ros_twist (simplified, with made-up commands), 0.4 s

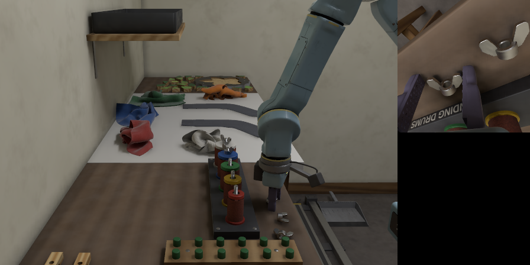R 462 -80 13, 0 0 -100, 37 93 0, 48. Base. Camera 635 700 444, -1 -95 -32, -100 1 0

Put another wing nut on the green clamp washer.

twist: {linear: {x: -0.001, y: -0.003, z: -0.003}, angular: {x: 0.00, y: 0.00, z: 0.00}}
gripper: {position: 0.048}
cmd_vel: {linear: {x: 0.000, y: 0.000}, angular: {z: 0.000}}
